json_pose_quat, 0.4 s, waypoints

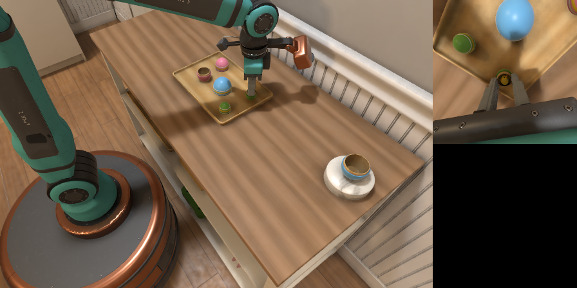R 637 -128 46, 0 0 -100, 59 81 0, 25. Camera 247 -629 610, 28 54 -80, 85 -52 -5
{"arm": {"position": [0.637, -0.128, 0.046], "rotation": [0.001, -0.308, -0.951, 0.000], "gripper": 0.025}}

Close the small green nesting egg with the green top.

{"arm": {"position": [0.637, -0.129, 0.053], "gripper": 0.026}}
